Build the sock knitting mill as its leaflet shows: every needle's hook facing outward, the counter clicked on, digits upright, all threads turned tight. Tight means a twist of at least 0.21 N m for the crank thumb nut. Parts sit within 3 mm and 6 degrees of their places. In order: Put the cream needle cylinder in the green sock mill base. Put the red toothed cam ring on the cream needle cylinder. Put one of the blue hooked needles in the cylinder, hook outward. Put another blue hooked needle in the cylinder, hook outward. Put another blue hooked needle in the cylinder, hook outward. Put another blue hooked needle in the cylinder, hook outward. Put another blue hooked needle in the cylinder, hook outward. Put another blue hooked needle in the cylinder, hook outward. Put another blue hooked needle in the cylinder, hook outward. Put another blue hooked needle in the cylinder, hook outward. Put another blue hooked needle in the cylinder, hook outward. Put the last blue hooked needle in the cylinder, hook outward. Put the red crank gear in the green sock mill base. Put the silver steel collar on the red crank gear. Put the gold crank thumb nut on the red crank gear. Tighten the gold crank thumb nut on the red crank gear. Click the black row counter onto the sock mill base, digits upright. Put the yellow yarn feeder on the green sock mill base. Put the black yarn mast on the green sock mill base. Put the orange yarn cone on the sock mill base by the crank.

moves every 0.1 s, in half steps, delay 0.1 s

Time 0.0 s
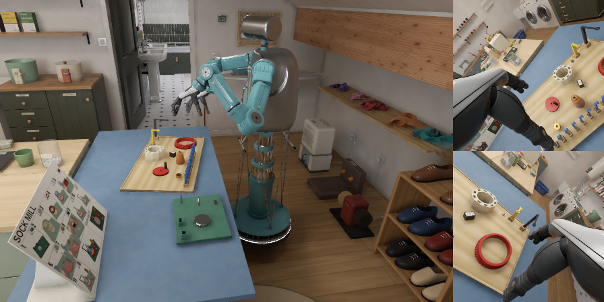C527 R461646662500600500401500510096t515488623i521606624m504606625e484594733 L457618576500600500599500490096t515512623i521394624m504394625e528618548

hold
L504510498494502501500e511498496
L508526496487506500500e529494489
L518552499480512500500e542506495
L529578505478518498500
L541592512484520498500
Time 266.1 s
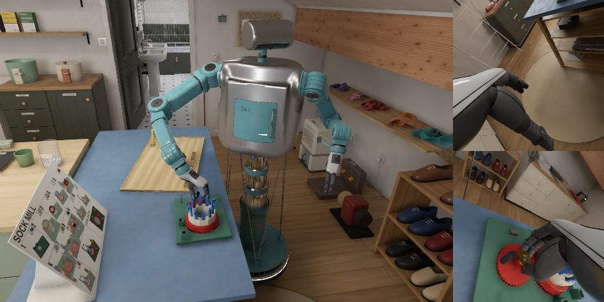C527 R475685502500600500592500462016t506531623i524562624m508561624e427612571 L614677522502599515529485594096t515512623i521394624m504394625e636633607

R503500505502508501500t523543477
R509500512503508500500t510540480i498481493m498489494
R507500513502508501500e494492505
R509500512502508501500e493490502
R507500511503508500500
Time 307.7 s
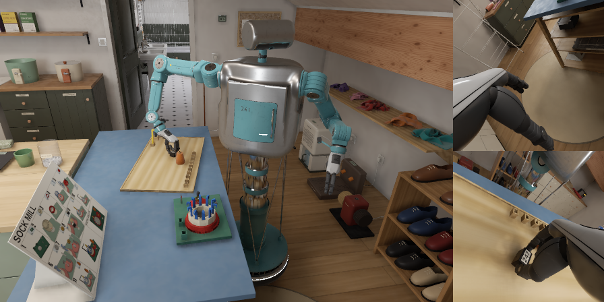C527 R428689616500600500588500453013t515527624i516568625m506543573e421577649 L615677522502599515529485594096t515512623i521394624m504394625e636633607

R500474500t504540481i507462481m500500497
R500486500m500500497
Ri507461481m500500497
R500500500m500500497
hold
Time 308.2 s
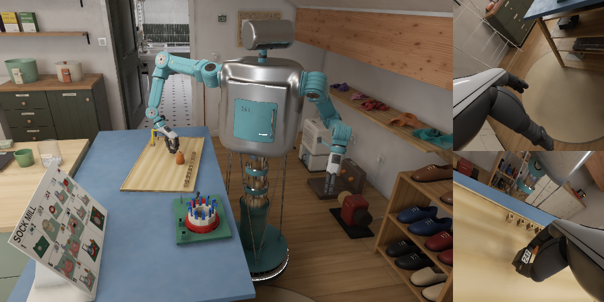C527 R428685616500600500588500453012t515529624i515568625m506543567e422575651 L615677522502599515529485594096t515512623i521394624m504394625e636633607

R500496500m500500497
R497480490500496500500
R494464478500492500500m500500497
R491452447500480500500
R486448418501468498500
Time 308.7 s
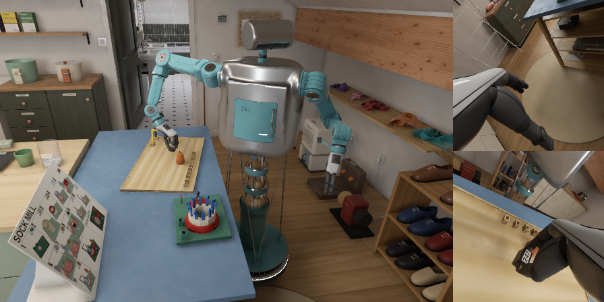C527 R427677608500600500593500463012t515529624i515568625m506543564e423572651 L615677522502599515529486594096t515512623i521394624m504394625e636633607

R486454395501458498500m500501499
R491464384500452500500
R500472380500448500500
R508476379500446500500
R518480380500444500500
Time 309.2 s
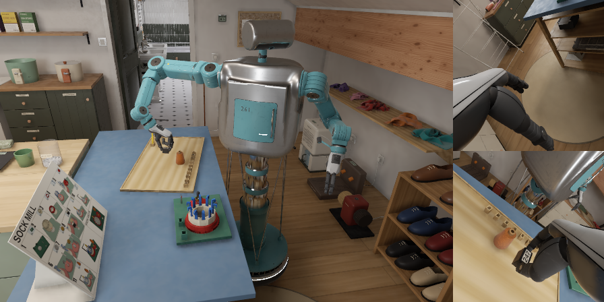C527 R426669580500600500600500504012t515529624i515568625m506544563e413583633 L615677522502599515529485594096t515512623i521394624m504394625e636633607

R527484381500440500500
R535490383500438500500
R543494384500438500500e501544359
R553496389500438500500
R561498393499438502500
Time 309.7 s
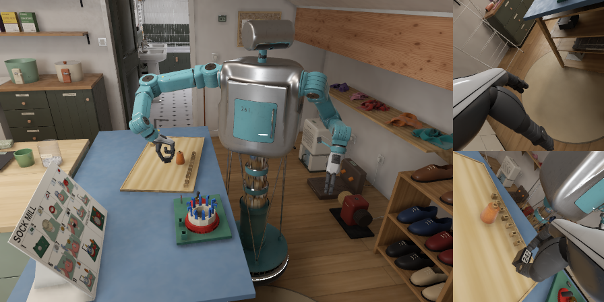C527 R436666549501600501582499557012t515529624i515568625m506544563e411596597 L615677522502599515529485594096t515512623i521394624m504394625e636633607

R572504399499438502500
R579508405499438502500
R586510412499438502500e574514373
R591514419499440502500e585510381
R596518425499442502500e595512394
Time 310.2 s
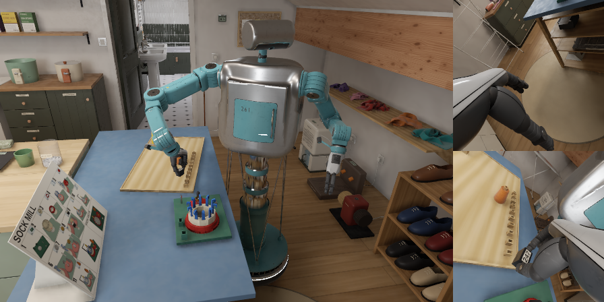C527 R457668524499600500538500593012t515529624i515568625m506544563e429602562 L615677522502599515529485594096t515512623i521394624m504394625e636633607

R602524435499444502500e604516406
R605528440499448502500e613516421
R606534448499450502500e620518434
R599544461500456500500e621520450
R589552471498464499500
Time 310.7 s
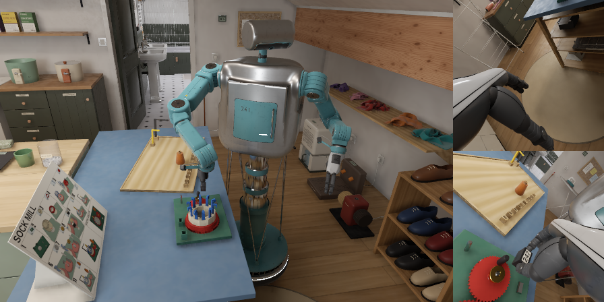C527 R484677509499600501491499600012t515529624i515568625m506544563e460607542 L615677522502599515529485594096t515512623i521394624m504394625e636633607

R560550481497476500500
R532542492497488500500
R510524497
R503508500
hold
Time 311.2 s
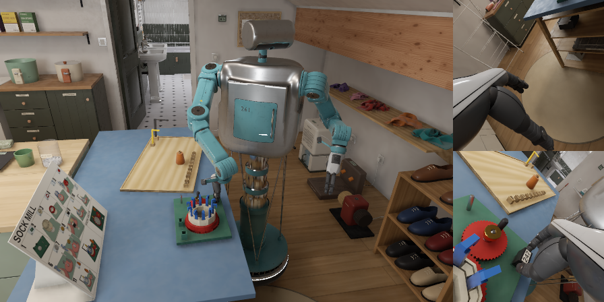C527 R493685506499600500479500598012t515529624i515568625m506544563e473611540 L615677522502599515529485594096t515512623i521394624m504394625e636633607

R500500500
hold
R497504498501500498500
R497508498502502497500t506539482m500501500
R498510499
R498512499
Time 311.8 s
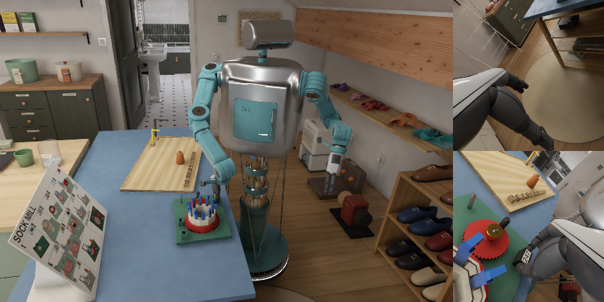C527 R492687506500600501480499598013t515528624i515567625m506545563e474612540 L615677522502599515529485594096t515512623i521394624m504394625e636633607

R500512500
R500512500
R500508500
R500500500
hold
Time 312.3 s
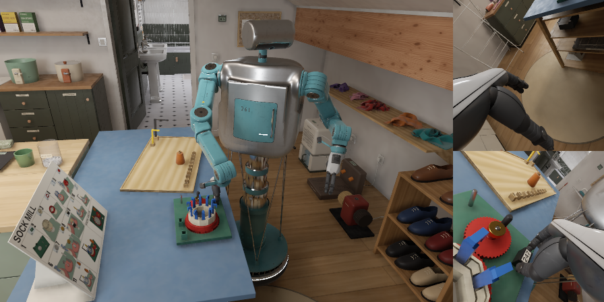C527 R492688506500600501480499598013t516528624i515567625m506545563e476612540 L615677522502599515529486594096t515512623i521394624m504394625e636633607

hold
hold
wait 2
R500506500
R500510500
R500512500
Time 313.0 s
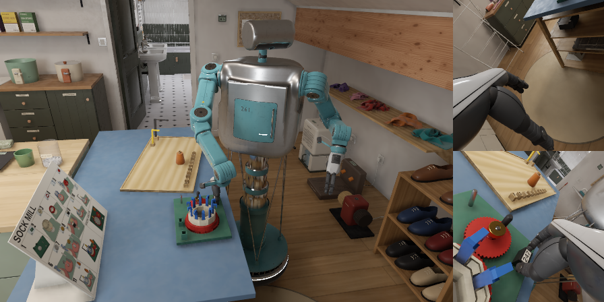C527 R492689506500600501480499598013t516529624i515568625m506545563e476613540 L615677522502599515529486594096t515512623i521394624m504394625e636633607

R500516500
R500516500
R500514500
R500506500
R500498500
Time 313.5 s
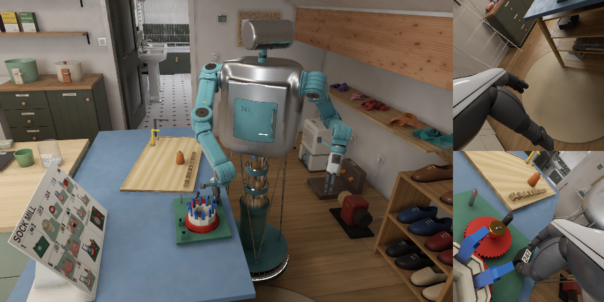C527 R492689506500600501480499598013t516529624i515568625m506545563e476613540 L615677522502599515529486594096t515512623i521394624m504394625e636633607

R500496500
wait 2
Rt503531488i505470488
R501496498t501511497i502489497
Rt500499500i499500500
Rt500499500i499501500
Rt500498500i500501500
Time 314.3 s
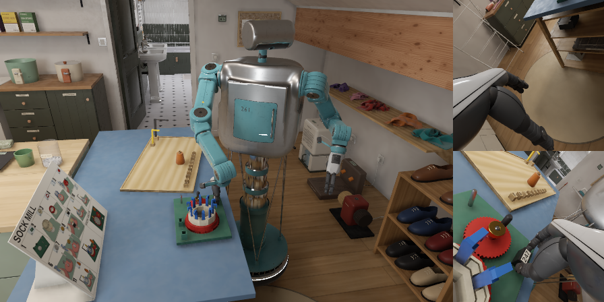C527 R492688506500600501480499598016t516527624i515570625m506545563e475613540 L615677522502599515529485594096t515512623i521394624m504394625e636633607

R500494500t500498500i500501500
R500478500t500493500i500504500m500499502
R499456502t499499500i500501500m500498512
R496432505502504501500t500511498i501490498m500498510
R490416513502510501500t501526493i503475493m500500504e440458499
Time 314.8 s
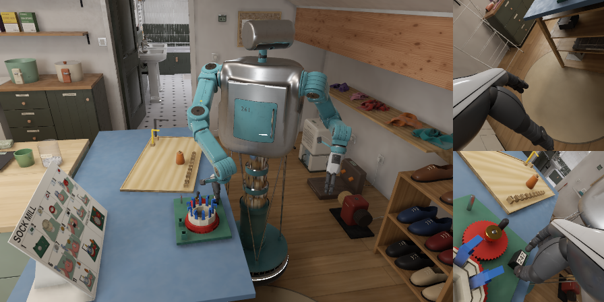C527 R492681506500600500481500598020t515523624i515573625m506543570e469609540 L615677522502599515529485594096t515512623i521394624m504394625e636633607

R477404530502522501500t500500501i500498500m500501503e413444508
R462402552502536501500e389434522
R450408570500548503500m500500502e377444544
R443418583502556504500e377460566
R440430590505560504500t500498500e382472586
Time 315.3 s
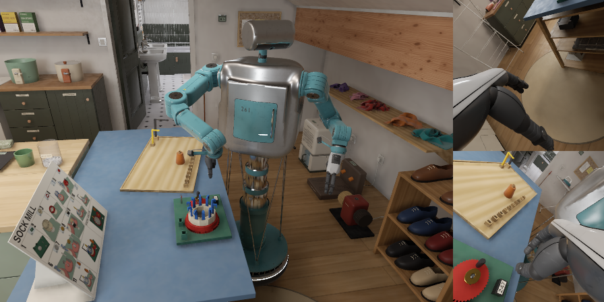C527 R482655521497600500516501599015t515526625i515568625m506544574e440594549 L615677522502599515529486594096t515512623i521394624m504394625e636633607

R437440593505564504500e388472601
R433450595505566504500
R432454597505568504500
R430460600506570502500
R428464601506572502500
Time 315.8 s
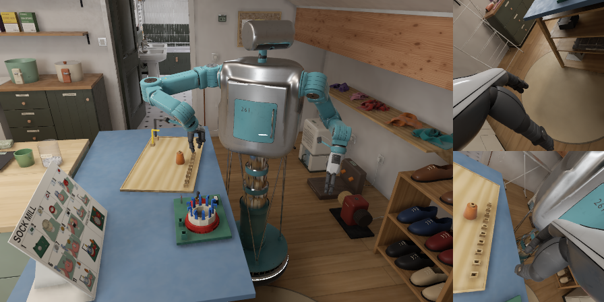C527 R466642544494600504564501577015t515526625i515568625m506544574e414588582 L615677522502599515529486594096t515512623i521394624m504394625e636633607

R428470601506572502500
R428474601506570502500
R427480603507570501500
R426482605509572502500
R426486605509572502500
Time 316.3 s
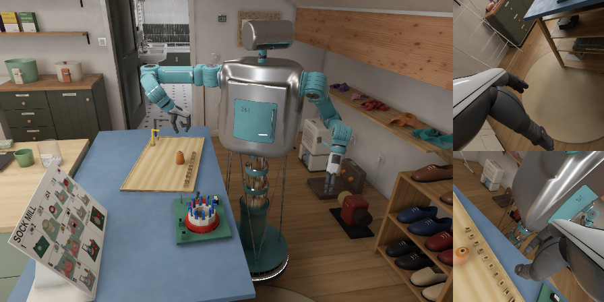C527 R445634574499599512599500514015t515526625i515568625m506544574e412582630 L615677522502599515529486594096t515512623i521394624m504394625e636633607

R426490605507570501500e570484654
R424494603506570499500e581490634
R424498603506572499500e585492612
R425504606507572498500
R425510606507570498500
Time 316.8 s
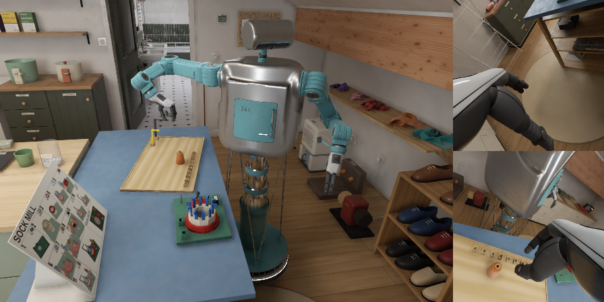C527 R427633600508599515590499455015t515526625i515568625m506544574e433578664 L615677522502599515529486595096t515512623i521394624m504394625e636633607

R426514605507570498500
R426520605507570498500
R426528605504568498500
R427538603504566498500
R431552595504564498500
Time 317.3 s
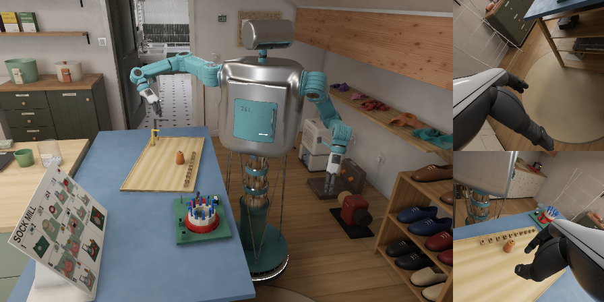C527 R408638628520597509544499410015t515526625i515568625m506544574e446578674 L615677522502599515529486594096t515512623i521394624m504394625e636633607

R435564589502560497500
R448580573502548497500
R460588555503536500500
R474578530503522500500e489554489
R487556510e493544489 Le501502498
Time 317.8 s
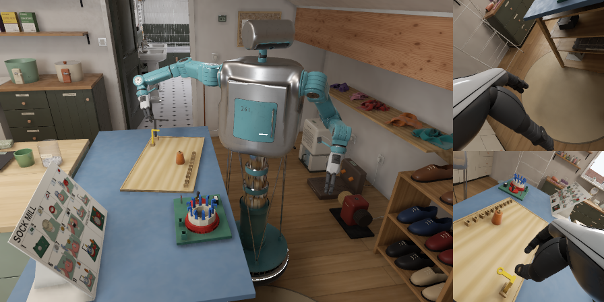C527 R395657647526597500500500400015t515525625i515568625m506544574e444590672 L615677522502599515529485594096t515512623i521394624m504394625e636633607

R494530501
hold
hold
hold
R500516503500502503500
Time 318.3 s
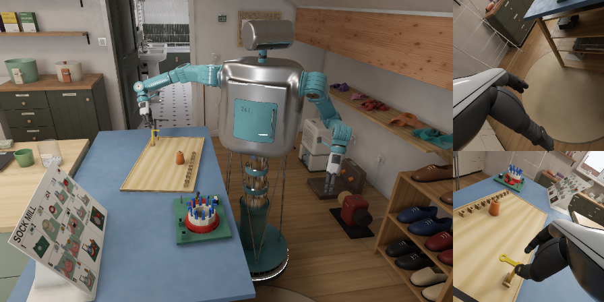C527 R394663648526597500499500400015t515525625i515568625m506544574e444593671 L615677522502599515529485594096t515512623i521394624m504394625e636633607

R499534507t500504500i500499501
R499540504t500506500i500497501
R497536500i500495500
R500524500t500505500i500493500
R500508500t500505500i500493500
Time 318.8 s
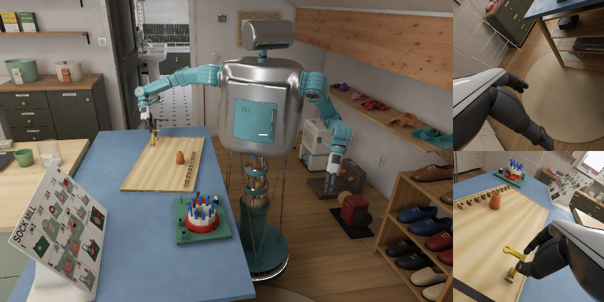C527 R394671649525597500498500400007t515531625i515564626m506543574e443598669 L615677522502599515529485594096t515512623i521394624m504394625e636633607

Rt500505500i501494500
R500496500t500501499i501497499
R500484500t500507497i501491497m500500499
R500470500t501514495i502485495m500500497
R500464500t502519493i503482493
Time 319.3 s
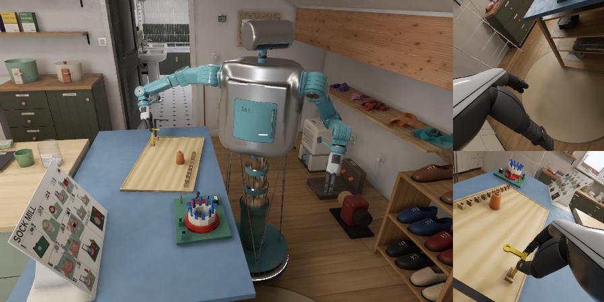C527 R393668649525597500498500400003t515533624i516559625m506544573e443596670 L615677522502599515529485594096t515512623i521394624m504394625e636633607

R502466501m500500497
R500478500m500500497
Rt502518494m500500497
Rm500500497
hold
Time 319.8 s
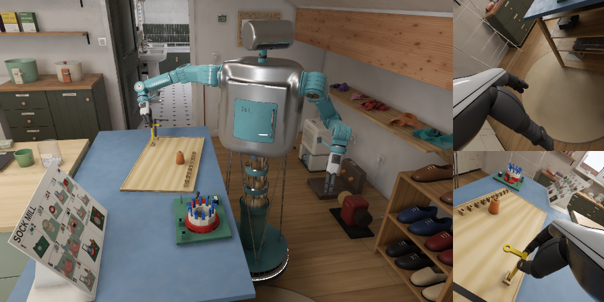C527 R394663649525597500498500400002t515534624i517559625m506544568e444594671 L615677522502599515529485594096t515512623i521394624m504394625e636633607

R501498498m500500497
R505484487
R512468471m500500497
R523462442500498500500
R534462415498498499500e519468515
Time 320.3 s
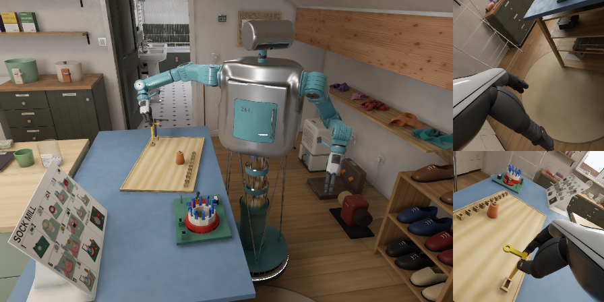C527 R397657640525597500499501400002t515534624i517559625m507544564e447590674 L615677522502599515529486594096t515512623i521394624m504394625e636633607

R538468396498498499500t503518494m500501498
R542474388498498499500
R543478384498496499500
R543482384
R544486382497498498500
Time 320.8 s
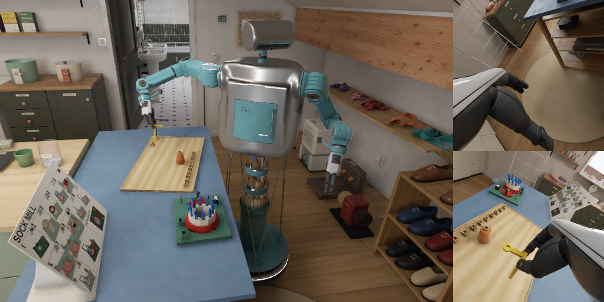C527 R408651610525597501501501400003t516534624i517559625m507545562e447584674 L615677522502599515529485594096t515512623i521394624m504394625e636633607

R543488384497498498500
R543490384
R544492382498496499500
R544494382
R544496382498498499500
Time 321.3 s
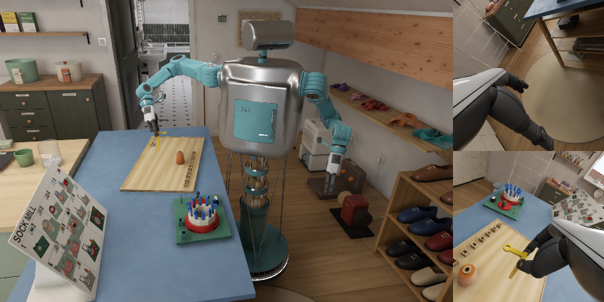C527 R419649581527596501504500400003t516534624i517559625m507545562e434581665 L615677522502599515529485594096t515512623i521394624m504394625e636633607

R543496384498498499500
R543498384498498499500
R543500384498498499500
R544500382498496499500
R544500382
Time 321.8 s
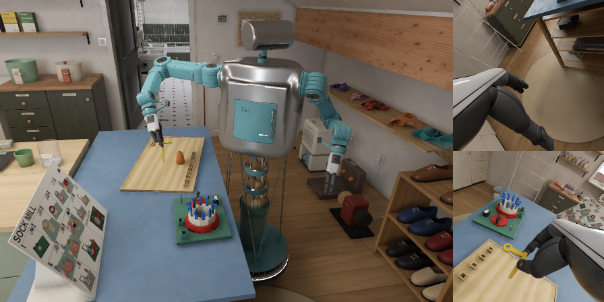C527 R431648550528596502507500400003t516534624i517559625m507545562e417581642 L615677522502599515529485594096t515512623i521394624m504394625e636633607

R543502384498498499500
R543504384498498499500e467516386
R543504384498498499500e478508379
R541506382497498500500e489508377
R540510384497498500500
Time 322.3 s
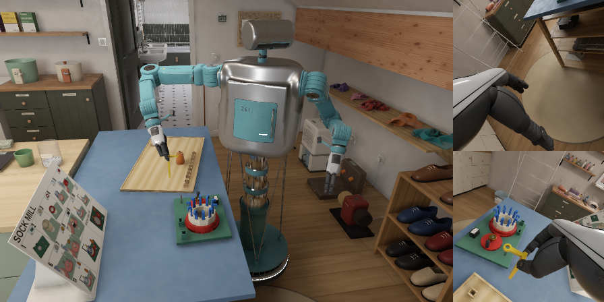C527 R442649519529596502509499400003t516534624i517559625m507545562e409585610 L615677522502599515529485594096t515512623i521394624m504394625e636633607

R541512385500498500500
R541514385500498500500
R540516384498498499500
R540522387497498500500
R537530394499498502500
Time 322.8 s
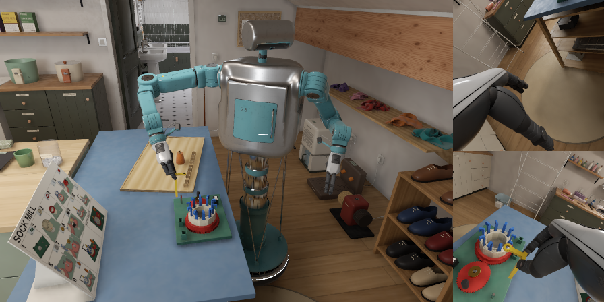C527 R456654485531595503512499401003t516534624i517559625m507545562e416591578 L615677522502599515529485594096t515512623i521394624m504394625e636633607

R531536405e557526407
R520538432e548524436
R510536462497500500500e531522463
R500524484
hold
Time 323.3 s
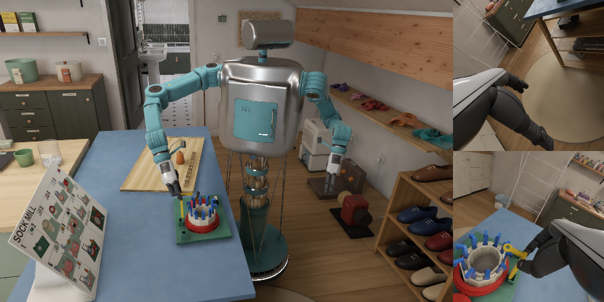C527 R460662472531595503513499401003t516534624i517559625m507545562e427597562 L615677522502599515529485594096t515512623i521394624m504394625e636633607

hold
hold
R493500499500498500500t504518494
R488502496500496500500
hold
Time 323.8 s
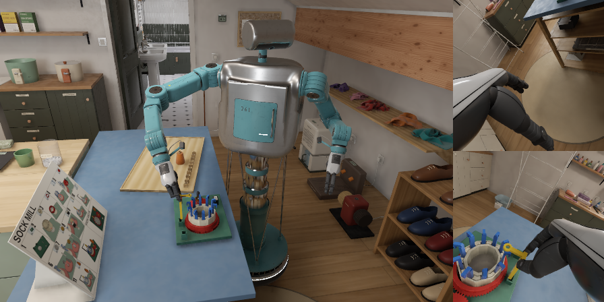C527 R458662472531595503515498401003t518534624i517559625m507545562e427598562 L615677522502599515529485594096t515512623i521394624m504394625e636633607

hold
hold
R499500502500498500500
R498500496502486501500
R498502493500476503500t500518494
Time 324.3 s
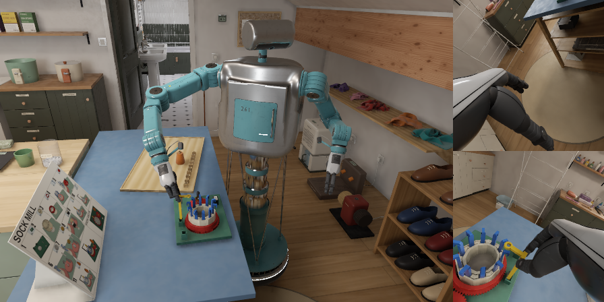C527 R458662472530595504519499402003t518534624i517559625m507545562e428599561 L615677522502599515529486594096t515512623i521394624m504394625e636633607

R501506496500482503500
R501508498500492500500
R500510500
R500512500
R500512500
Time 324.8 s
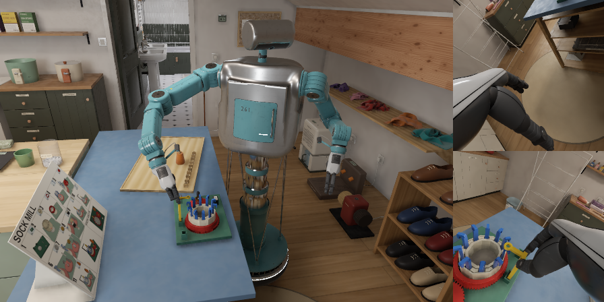C527 R458665471529595507527499404003t517534624i517559625m507545562e431601559 L615677522502599515529485594096t515512623i521394624m504394625e636633607

R500512500
R500512500
R500512500
R500512500
R500510500
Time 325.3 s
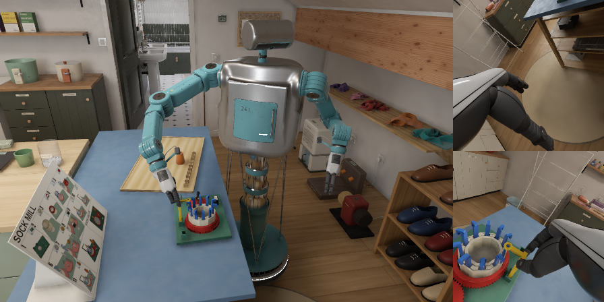C527 R458668471529595507527499404003t517534624i517559625m507545562e432603559 L615677522502599515529485594096t515512623i521394624m504394625e636633607

R500510500
hold
hold
hold
Rt501509497i501491497
R500498500t500499500i500499500
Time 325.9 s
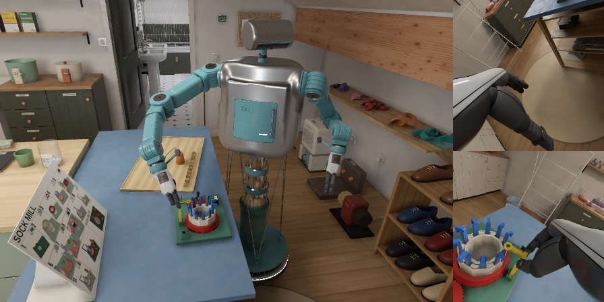C527 R458669471529595507527499404003t517534624i516560626m507545562e432604559 L615677522502599515529485594096t515512623i521394624m504394625e636633607

Ri500501500
Rt500499500i500501500
Rt500499500i500502500
R500496500t500498500i500502500
R500476500t499495500i499505500m500499504
R500456500t499496500
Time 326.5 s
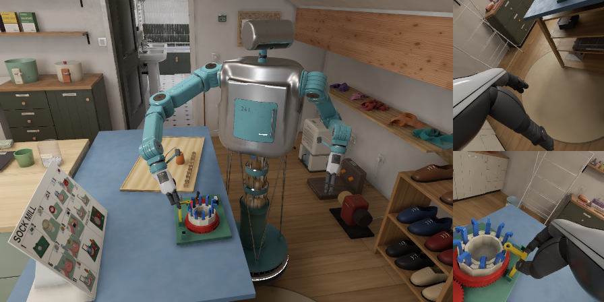C527 R458668471529595507527499404008t517531624i516563626m507545562e431603559 L615677522502599515529485594096t515512623i521394624m504394625e636633607

R500448500t499497500m500499508
R500454500t499499500m500500504
R500472500m500500503
R498490499m500500502
Re500492497
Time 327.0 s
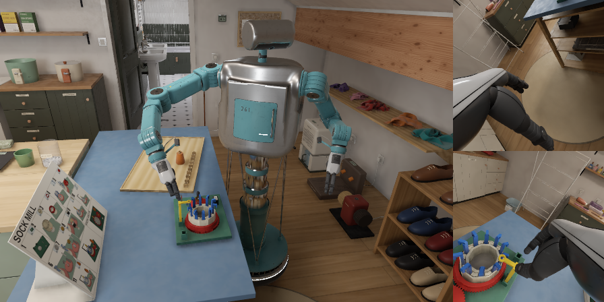C527 R458658471529595507527499404013t516527624i515567626m507543570e429598560 L615677522502599515529485594096t515512623i521394624m504394625e636633607

R500500500m500500502
Rm500500502
Rm500500502
Rm499500502e502514504
Re503528505
